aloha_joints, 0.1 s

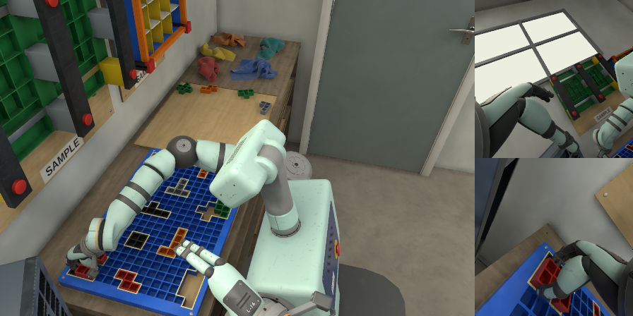R joints 123 19 -97 72 96 -80 109, 615 100 53, 0 -3 -100, 100 0 0, 45, tips 13 9 105, 17 66 105, 3 67 105. L joints 157 133 -37 130 156 -93 80, 196 267 474, 65 -49 -58, -63 7 -77, 81, tips 13 10 103, 18 -89 104, 3 -90 105. Torso joints 122. Base. Camera 78 556 954, 19 -74 -65, -97 -26 2
[2.737, 2.322, -0.641, 2.272, 2.721, -1.617, 1.390, 1.00, 0.013, 0.010, 0.103, 0.018, -0.089, 0.104, 0.003, -0.090, 0.105, 2.142, 0.331, -1.701, 1.257, 1.676, -1.397, 1.904, 0.56, 0.013, 0.009, 0.105, 0.017, 0.066, 0.105, 0.003, 0.067, 0.105, 0.122, 0.000, 0.000, 0.000]

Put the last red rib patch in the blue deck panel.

[2.737, 2.321, -0.641, 2.273, 2.720, -1.617, 1.391, 1.00, 0.013, 0.010, 0.103, 0.018, -0.089, 0.104, 0.003, -0.090, 0.105, 2.132, 0.329, -1.705, 1.259, 1.663, -1.390, 1.909, 0.38, 0.013, 0.018, 0.104, 0.017, 0.061, 0.105, 0.003, 0.063, 0.104, 0.122, 0.000, 0.000, 0.000]
